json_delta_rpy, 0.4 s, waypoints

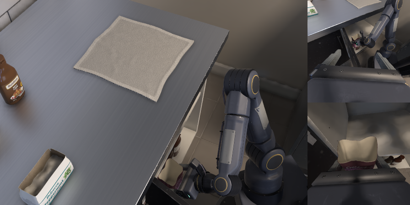R 429 -215 627, 59 -59 -56, -71 -70 0, 87. L 366 124 930, 8 -82 -56, -100 -7 -4, 110. Camera 668 280 1732, -21 -59 -78, -94 33 1

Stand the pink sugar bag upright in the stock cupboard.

{"right": {"position": {"x": 47.4, "y": -111.4, "z": -12.6}, "rotation": {"roll": 0.0, "pitch": 0.2, "yaw": 0.6}, "grip": 0.77}, "left": {"position": {"x": -0.2, "y": 0.1, "z": -0.2}, "rotation": {"roll": 0.0, "pitch": -0.1, "yaw": 0.0}}}
